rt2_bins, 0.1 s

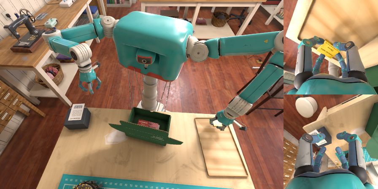R 402 -186 1122, 17 0 -98, 69 71 12, 43, tips 0 -28 123, 28 0 123, 0 28 123, -28 0 123. L 213 519 957, 0 -1 -100, 95 33 -1, 35, tips 0 17 122, 31 0 122, 0 -31 122, -27 0 122. Base. Camera 674 273 1683, -52 -27 -81, -44 90 -2

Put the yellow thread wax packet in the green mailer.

0 128 128 128 128 128 128 169 128 128 128 128 128 128 128 128 128 128 128 128 141 114 136 128 128 126 215 128 128 128 128 128 128 128 128 128 128 128 128 128 128 128
